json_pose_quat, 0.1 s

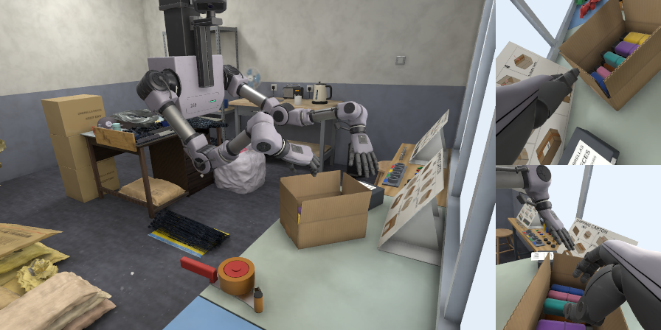R 597 -61 262, -10 48 -87, 79 57 22, 42, tips 15 18 124, 23 76 125, 5 75 126, -13 75 122, -34 76 109. L 688 232 188, -11 9 -99, -61 78 14, 29, tips 55 -104 74, 30 -143 97, 5 -153 102, -20 -147 95, -44 -122 85. Base. Camera 1030 -959 646, -56 75 -35, 81 59 -3
{"right": {"position": [0.597, -0.061, 0.262], "rotation": [0.153, -0.419, -0.873, -0.199], "gripper": 0.042, "thumb": [0.015, 0.018, 0.124], "index": [0.023, 0.076, 0.125], "middle": [0.005, 0.075, 0.126], "ring": [-0.013, 0.075, 0.122], "little": [-0.034, 0.076, 0.109]}, "left": {"position": [0.688, 0.232, 0.188], "rotation": [0.039, 0.327, -0.942, -0.059], "gripper": 0.029, "thumb": [0.055, -0.104, 0.074], "index": [0.030, -0.143, 0.097], "middle": [0.005, -0.153, 0.102], "ring": [-0.020, -0.147, 0.095], "little": [-0.044, -0.122, 0.085]}, "base": [0.000, 0.000, 0.000]}

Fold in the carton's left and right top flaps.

{"right": {"position": [0.596, -0.061, 0.261], "rotation": [0.153, -0.420, -0.872, -0.200], "gripper": 0.043, "index": [0.024, 0.076, 0.126], "middle": [0.005, 0.076, 0.126], "ring": [-0.014, 0.075, 0.122], "little": [-0.035, 0.076, 0.109]}, "left": {"position": [0.692, 0.226, 0.187], "rotation": [0.025, 0.309, -0.948, -0.067], "thumb": [0.056, -0.105, 0.074], "index": [0.030, -0.144, 0.097]}}
